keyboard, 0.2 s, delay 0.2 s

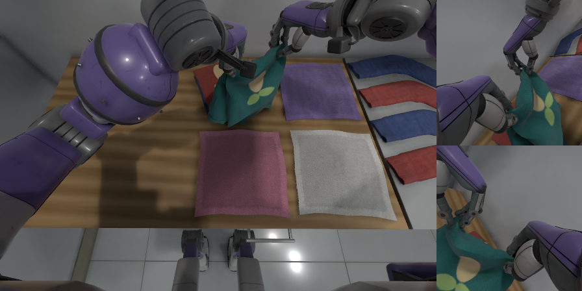R 146 300 386, -15 97 21, -55 -26 79, 4, tips 13 41 122, 20 60 126, 5 60 126, -13 53 122. L 31 300 323, 8 98 17, -40 19 -90, 0, tips 19 -43 123, 19 -60 126, 3 -56 125, -13 -51 121. Base. Head 0 66. Camera 1262, 0 91 41, 100 0 0

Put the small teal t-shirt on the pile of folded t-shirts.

R> a10 f5 w16 k1 x4 L> a10 f5 w17 x1
